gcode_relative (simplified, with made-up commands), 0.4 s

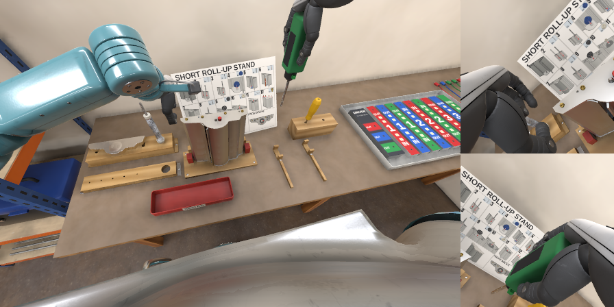R 472 -256 428, 0 0 -100, 100 -4 0, 36, tips 15 20 124, 24 71 125, 6 71 125. L 484 48 301, 1 0 -100, -100 4 -1, 15, tips 17 -25 106, 17 -67 108, 6 -43 74. Base. Camera 119 -17 623, 53 -13 -84, -24 -97 0

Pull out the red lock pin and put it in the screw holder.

T1 G91 G1 X0.0 Y0.0 Z0.0 A0.0 B0.0 C0.0 S20.8
T1 M100 (thumb) 1.3 0.9 -0.1
T1 M100 (index) -0.3 -1.4 -0.6
T2 G91 G1 X3.7 Y-64.0 Z-6.4 A-0.4 B0.3 C0.0 S7.9
T2 M100 (thumb) 0.9 -4.2 -1.0
T2 M100 (index) 0.8 2.8 -0.7
T2 M100 (middle) 0.1 -0.1 -1.6
